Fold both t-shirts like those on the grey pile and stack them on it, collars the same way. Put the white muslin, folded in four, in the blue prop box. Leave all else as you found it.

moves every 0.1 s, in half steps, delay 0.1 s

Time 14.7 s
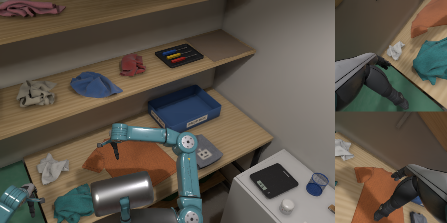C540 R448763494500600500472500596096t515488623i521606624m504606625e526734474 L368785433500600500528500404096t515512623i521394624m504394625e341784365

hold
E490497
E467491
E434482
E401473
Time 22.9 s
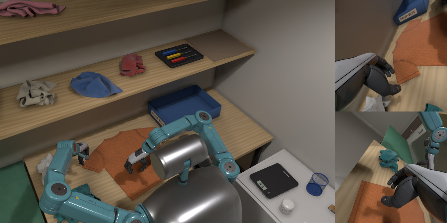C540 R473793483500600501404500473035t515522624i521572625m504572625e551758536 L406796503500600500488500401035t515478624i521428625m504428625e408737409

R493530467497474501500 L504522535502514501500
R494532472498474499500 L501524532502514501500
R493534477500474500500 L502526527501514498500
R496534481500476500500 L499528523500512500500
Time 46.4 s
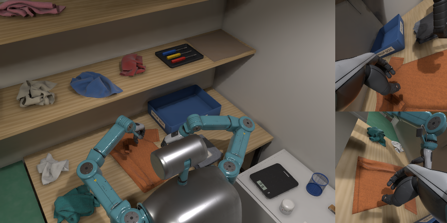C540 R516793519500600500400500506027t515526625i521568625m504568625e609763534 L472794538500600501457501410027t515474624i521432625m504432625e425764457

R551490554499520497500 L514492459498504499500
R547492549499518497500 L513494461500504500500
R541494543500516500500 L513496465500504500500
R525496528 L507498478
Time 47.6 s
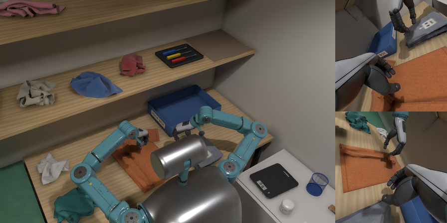C540 R528790536500600500404500527027t515526625i521568625m504568625e621764527 L478792526500600500452500412027t515474624i521432625m504432625e420764452

R458502540500506500500 L537504486500508500500
R455500545500506500500 L541506484500510500500
R453500548502508501500 L546508484498510499500
R452500550503508499500e453492522 L548508483498510499500
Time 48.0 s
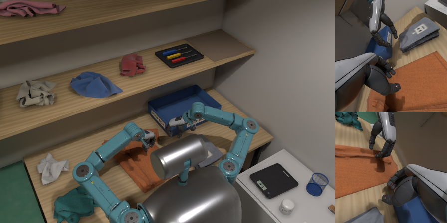C540 R519790545500600499405500531027t515526625i521568625m504568625e612764533 L487794523500600500446500416027t515474624i521432625m504432625e422765454

R453500551501508498500e452488519 L550510482500510500500
R452500553502508501500 L552512481500512500500
R453502555502510501500 L555514481500512500500
R455504556502510501500 L558518480500512500500
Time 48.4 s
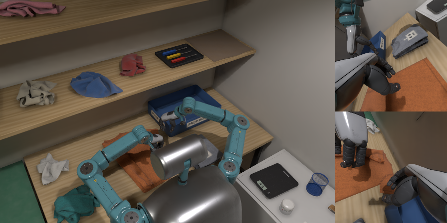C540 R509790556500600500407500537027t515526625i521568625m504568625e601763537 L498796519500600500440500420027t515474624i521432625m504432625e425765458

R454506558502508501500 L559520478500510500500
R452518560 L563528476500510500500
R453530563500504500500 L567536476500510500500e530510524
R460540560500506500500 L563542479500510500500e531512522
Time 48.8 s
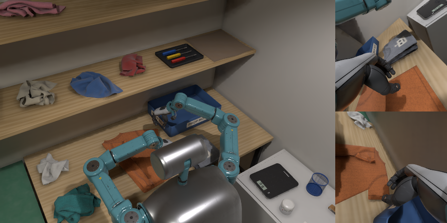C540 R499793569501600500409501541027t515526625i521568625m504568625e589763540 L511801514500600500434500425027t515474624i521432625m504432625e431767462

R465546551 L554542482500508500500
R477548535502504501500 L539538487500506500500
R487550525 L525534494498506499500
R495552516e497518501 L513530499
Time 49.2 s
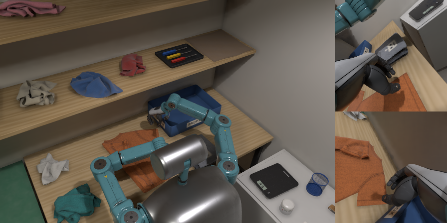C540 R492802578501600499410501544027t515526625i521568625m504568625e579767542 L521810511499600500430499429027t515474624i521432625m504432625e437770466

R501554510e504518500 L507526500
R505554508 L504524500
R506550506 L503520502
R503530502 L502512501
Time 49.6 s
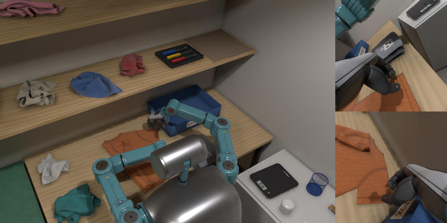C540 R492814581500600500410501544027t515526625i521568625m504568625e579772542 L523815511500600499429499430027t515474624i521432625m504432625e438774467

hold
hold
hold
R500502500
R500508500 L500508500
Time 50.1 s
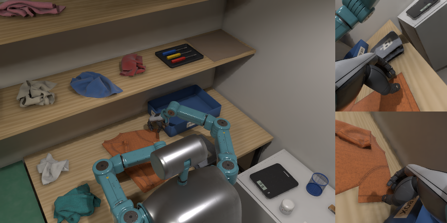C540 R493816581500600500410500544027t515526625i521568625m504568625e580774542 L523816511500600499429499430027t515474624i521432625m504432625e438775467

R500516500 L500516500
R500522500 L500522500
R500520500 L499520502
R500514500 L500514500
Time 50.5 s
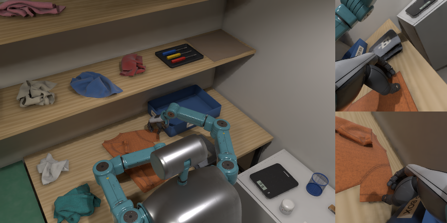C540 R492820581500600500410500544027t515526625i521568625m504568625e580775541 L523820511500600499429499430027t515474624i521432625m504432625e438777467

R500510500 L500508500
R500506500 L500506500
R500506500 L500506500
L500506500
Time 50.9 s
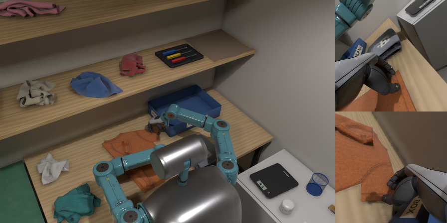C540 R492821581500600500410500544027t515526625i521568625m504568625e580776541 L523821511500600499429499430027t515474624i521432625m504432625e438778467

Rt500501499 L500506500
Ri500499500
R500506500 L498506499500500500500t500499500
hold
hold
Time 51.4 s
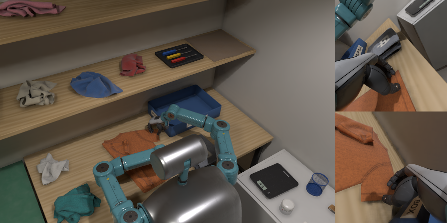C540 R492822581500600500410500544027t515526624i521567625m504568625e580776541 L523822511500600500429500430026t515474624i521433625m504433625e438778467

hold
R499506502t500504500i500496500m500495500 Lt500495500i500504500m500504500
R498506503 L497506498
R495506504i500495500m500495500 L495506497t500495500i500504500m500504500
R495506504t500503500i500495500m500495500 L493506496t500495500i500504500m500504500
R495506504t500503500i500496500m500495500 L493506496t500495500i500504500m500504500
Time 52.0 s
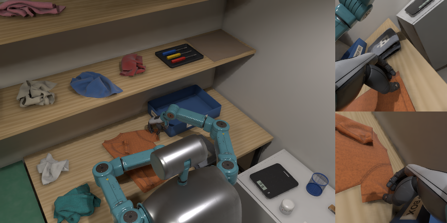C540 R492822581500600500410500544019t515529624i521563625m504563625e579776541 L522822510500600500429500430019t515470624i521436625m504436625e438779466

R495506504t500503500i500495500m500495500 L493506496t500495500i500504500m500504500
R493508503t500504500i500495500m500495500 L495506497t500495500i500504500m500504500
R495508504i500495500m500495500 L495506497t500495500i500505500m500504500
R496508502t500504500i500495500m500495500 L495506497t500495500i500505500m500505500
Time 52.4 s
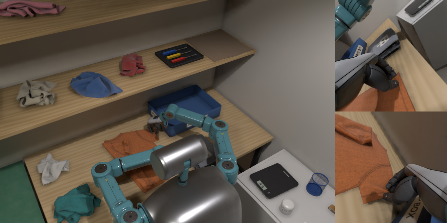C540 R490822582500600500410500544010t515532624i521557625m504557625e577776541 L521822509500600500429500430008t515465625i521441625m504441625e437779466

R496508502t500504500i500495500m500495500 L497506498t500495500i500505500m500505500
Rt500504500i500495500m500495500 Lt500495500i500505500m500505500
Rt500505500i500495499m500495500 Lt500493500i500506500m500505500
R502506501t500506500i500495499m500496500 Lt500497499i500507499m500506500
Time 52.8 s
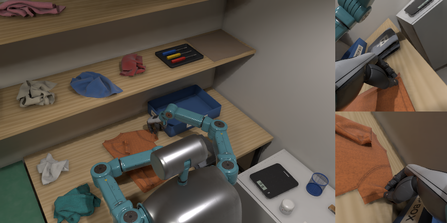C540 R490822582500600500410500544001t515535624i521551626m504551625e576776541 L521822509500600500429500430001t515461625i521445626m504446626e436779465

Rt500503499i500498499m500499499 Li499507498m500507499
R502508501t501517495i498489496m500494497 Lt501488496i499508497m500504498
Rt503530487i497481491m501489494 L497506498t502473491i498514494m501506496
Rt505538481i497476487m501486492 Lt504461482i497521489m501510493
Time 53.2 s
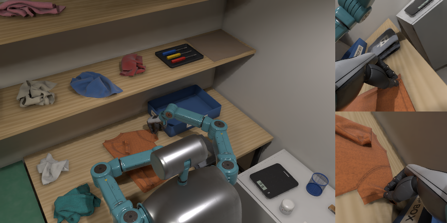C540 R490821582500600500410500544000t515535625i521549625m504550626e576776541 L521821509500600500429500430000t515464626i521450626m504450626e436779465

Lt505458480i497524488m501512493
hold
Lt505459480
Li497525487
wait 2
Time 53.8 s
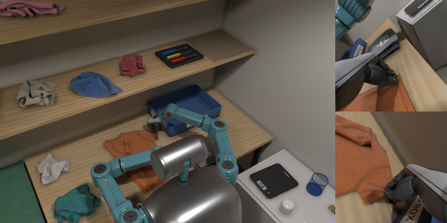C540 R490821582500600500410500544000t516536625i521549625m505550626e576776541 L521821509500600500429500430000t515460626i521448626m504451625e436779465

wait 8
R498496499501498498500 L499502502501500498500
R497486498 L497498501502500497500
R495476497502496497500 L498494499502500497500
R493470496502496497500 L499490497503500495500
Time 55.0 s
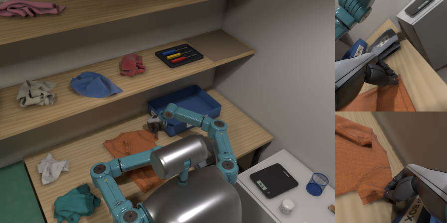C540 R490820582501600500410501544000t516536625i521549625m506550626e576776542 L520821509501600501429501430000t515460626i521448626m504451625e435779465

R493470493502496497500 L498490496503500495500
R491470492504496498500 L497490498503500495500
R486470489502496497500 L497490498503500495500
R483470486502496497500 L495490497503500495500
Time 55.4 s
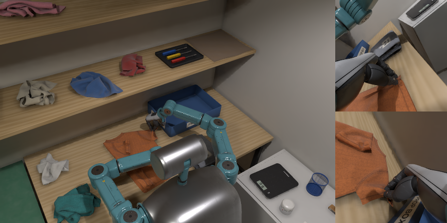C540 R488814581503600503409502541000t516536625i521548625m505549626e574773542 L520819508504600503429505430000t515460626i521448626m504451625e433779463

R479470484502496497500 L493490496503500495500
R477472483502494497500 L492490495505500496500
R474474481503494495500 L493490493505500496500
R471476479503496495500 L493492493503500495500
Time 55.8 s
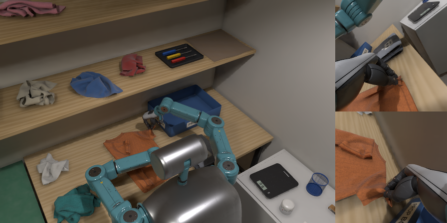C540 R484807578506600504407503538000t516536625i521548625m505549626e570769541 L519817508508600506429510430000t515460626i521448626m504451625e430780461

R470480476502496497500 L492492495503500495500
R468482475502496497500 L492494495503500495500
R467484474502496497500m500487493e471480493 L491494492503500495500
R465486473502494497500 L491494492503498495500
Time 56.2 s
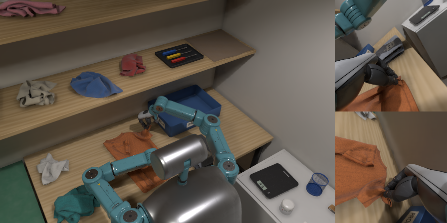C540 R478803573508599507406506535000t516536625i521548625m505548625e564766541 L517815506511599509429514431000t515460626i521448626m504451625e428781459

R465488473502494497500 L491496492503500495500
R465492473503496495500 L490498494503500495500
R463494472503496495500 L488498492503500495500
R463498472502496497500 L489498491503500495500
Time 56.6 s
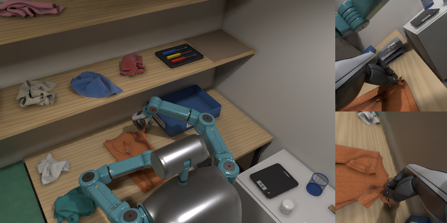C540 R470800567511599509405508532000t516537625i521549625m504545624e557763539 L516814505515598511430519431000t514460626i521449626m504451624e424782456

R463502472502496497500 L491498492503500495500
R463504472502496497500 L491500492503500495500
R463506472502494497500 L490502494505500496500
R465508473502494497500 L490502494505500496500
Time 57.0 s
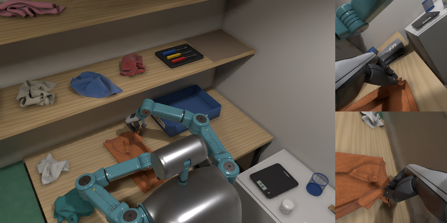C540 R463800561514598511405510529000t516537625i521549625m504545624e549762536 L514814503519597514431523431000t514460626i521449626m504451625e421784452

R467512474503496495500 L491502492503500495500
R468514475503496495500 L491504492503500495500
R470518476502494497500 L491504492503500495500
R473520478502494497500 L492504495503500495500
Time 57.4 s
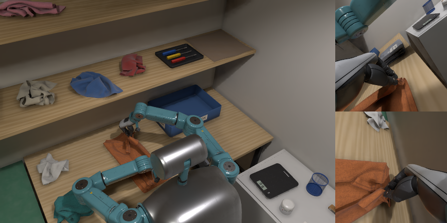C540 R455802556517598513404513526000t516537625i521549625m504545624e541762532 L512814502522596517432527432000t514460626i521449626m504451625e419786448

R474522481502496497500 L493506496503500495500
R474524481503496495500e471502482 L493508496503500495500
R479526484502496494500e474502481 L493508496506500494500
R484526488500494496500 L496508495506500494500
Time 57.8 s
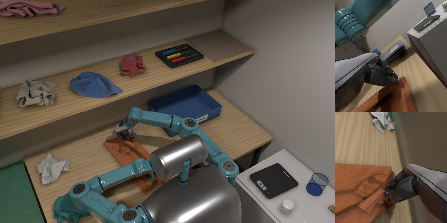C540 R450807551519597515404516522000t516537625i521549625m504545624e535764529 L510815501525595519433532433000t514460626i521449626m504451625e416789445

R489528491502494497500 L496506495503500495500
R491528492502496497500 L497508498502500497500
R492528495502496497500 L498508499503500495500
R495526497502496497500 L498508499503500495500
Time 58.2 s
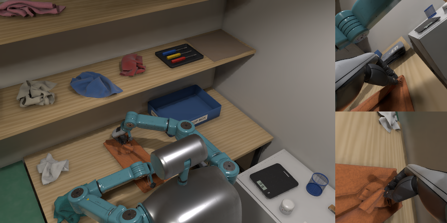C540 R447813549522596517404518519000t516537625i521549625m504545624e531766526 L509817500529593522434536434000t514460626i521449626m504451625e415792441

hold
hold
R500502500
R500502500
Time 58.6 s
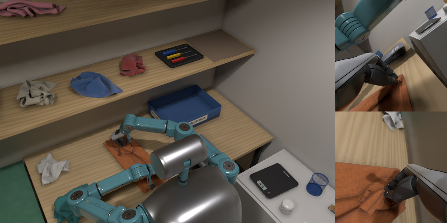C540 R447816549523596519404520518000t516537625i521549625m504545624e530768525 L509818500531592524435538434000t514460626i521449626m504451625e415794439

hold
hold
R503502502 L497500498
R505504503500502500500 L493502493
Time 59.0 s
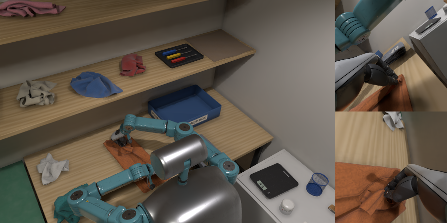C540 R447817549523596519404520518000t516537625i521549625m504545624e530768525 L509818500531592524435538434000t514460626i521449626m504451625e415794439

R504504505500504500500 L491502492
R504504505 L490502494
hold
hold
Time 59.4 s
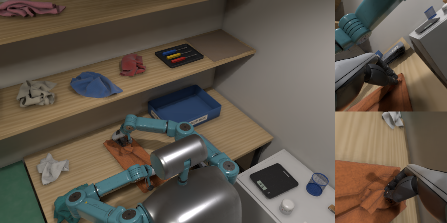C540 R448817550523596518404520519000t516537625i521549625m504545624e531768526 L507818498531592524435538434000t514460626i521449626m504451625e413793437

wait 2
R498500499499502502500t503532484i497480489m501493495 L497500498t505465483i497521489m501507495
R496498500495502504500t501516493i499498498m501505499 L494500494499500502500t503483493i499507496m500497499
R494498501494500506500t500496499i500512501m499517501 L491500492498500503500t501506498i499488500m500487500
R493498500496500507500t499488500i499517500m498518501 L490502494498498503500t501514499i499484500m500487501
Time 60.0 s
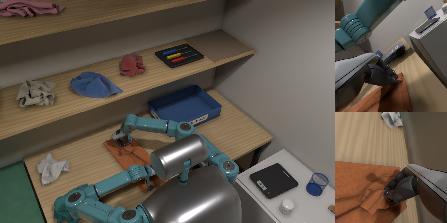C540 R447817549522596517404519520000t516538624i522550625m506548624e531768526 L507818498530592523435538434000t514459626i522448626m504450624e413793437

R494498498496500507500t499485501i500517500m498517501 L492502495498498503500t501517499i499484499m501484501
R492498497495500508500t499490501i500509500m499508500 L492500495498500503500t500512500i500492500m500491501
R491500499493500507500t500497500m500503500 L492500495497500505500t500504500i500498500m500496500
R491500499494500506500 L491500492496500507500
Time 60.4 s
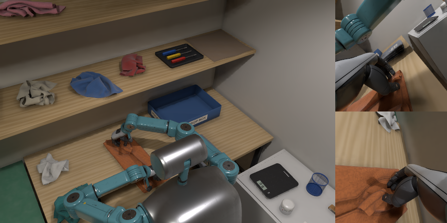C540 R446817549517598513403514519027t515526624i521568626m504568625e532769527 L505818496528593522434535433027t515474624i521431625m504432625e412792435

R490500496496500507500i500499500 L491500492494500506500i500501500
R490498496496500507500 L491500492494500506500t500499500e494478501
R490500496496500507500 L490500494496500507500
R489500495496500507500 L488500492496500507500
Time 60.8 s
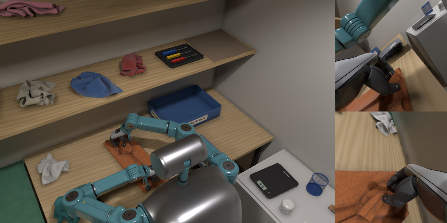C540 R443817548512599509402510519027t515526624i521568626m504568625e531770527 L503818495524595519433530432027t515474624i521432625m504432625e411789436

R489500495496500507500 L489502491493500507500
R489498495494500506500 L489500491493500507500
R489500495494500506500 L489500491496500507500
R489500495496500507500 L489500491496500507500
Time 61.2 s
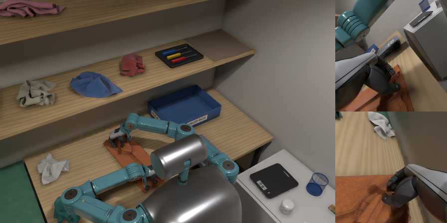C540 R441817547508600505402507518027t515526624i521567626m504568625e531771526 L500818493519597515432524431027t515474624i521432625m504432625e410785436

R492500497497500505500
hold
hold
R500500500
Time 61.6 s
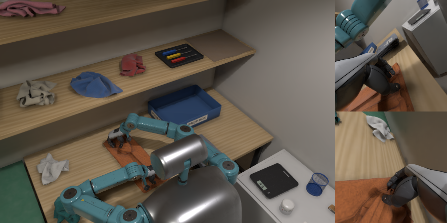C540 R439817547504600503402504518027t515526624i521567626m504568625e531772526 L498818491516598513431520430027t515474624i521432625m504432625e410784435

R500498500 L499498502
R502486501499500502500 L494488501495496504500
R500474500 L487474501492492509500
R502464501498500503500 L485466502490490512500
R501462498498500503500 L479464503488488511500
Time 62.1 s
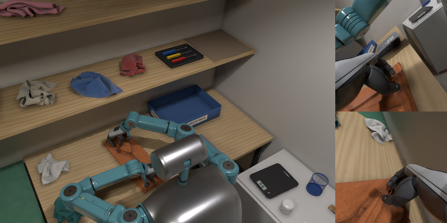C540 R439813547503600502402503518027t515526624i521567626m504568625e531771526 L497815491511599510433514427027t515474624i521432625m504432625e410781437

R503464499497500505500 L476466504487486513500
R501466498 L472466503487486513500
R506470499499502502500e508480505 L466468502491482511500
R508472498499506502500 L460472500495480504500
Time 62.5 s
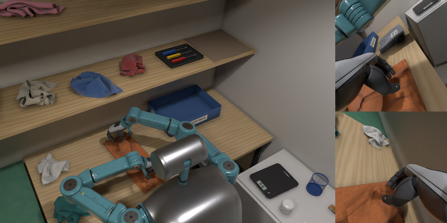C540 R440805546501600501402501518027t515526624i521567626m504568625e532768527 L491808492502600501440502420027t515474624i521432625m504432625e410771440

R519474503499508502500 L455472500499478502500
R529476507500508500500 L450472501499478502500
R540476509500508500500 L445472501500478500500
R551478509500508500500 L441474500500476500500
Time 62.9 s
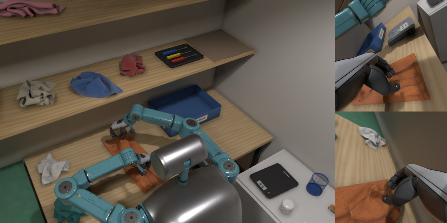C540 R444800547500600500403500524027t515526624i521567626m504568625e537765530 L480802492500600500454500411027t515474624i521432625m504432625e408767435

R561480513498508499500 L438476501500476500500
R569482515498510499500 L435478501500478500500
R576484515498510499500e575490527 L432480499500478500500e485486453
R582486517500508500500e579490524 L430482498499478502500
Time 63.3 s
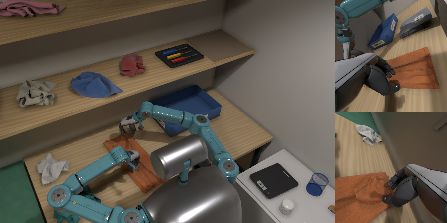C540 R458796550500600500405500531027t515526624i521567626m504568625e549764536 L467797492501600500470501405027t515474624i521432625m504432625e404765425

R585488519500506500500e583496519 L432484499499478502500
R585490519498506499500 L431486501500480500500
R585494519498508499500 L432492499500482500500
R584496518499506497500 L435494499499482502500
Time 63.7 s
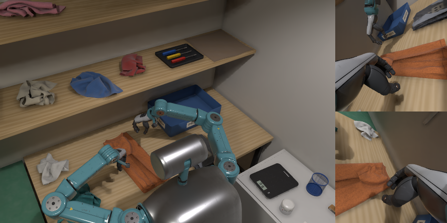C540 R476793554499600500407499536027t515526624i521567626m504568625e567763541 L452793492501600500485500401027t515474624i521432625m504432625e401763415

R579496517499506497500 L439496499499484502500
R569496515 L446496499500486500500
R541500510498502499500 L468498498
L488500500
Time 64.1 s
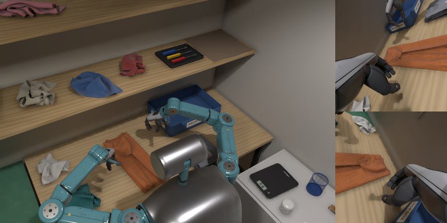C540 R492792557500600500408500539027t515526624i521567626m504568625e583764541 L440792491501600500496500400027t515474624i521432625m504432625e400764408

hold
hold
hold
hold
R486500503500502500500 L497500519500498500500
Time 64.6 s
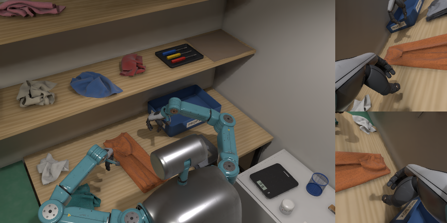C540 R492793557500600500408500539027t515526624i521567626m504568625e584764541 L439792491501600500496500400027t515474624i521432625m504432625e400764408

R473500504 L491500540500494500500
R466502509500504500500 L487504554500494500500
R463504510502504501500e467492500 L485504557502494501500
R460504510502504501500 L486504560502492501500
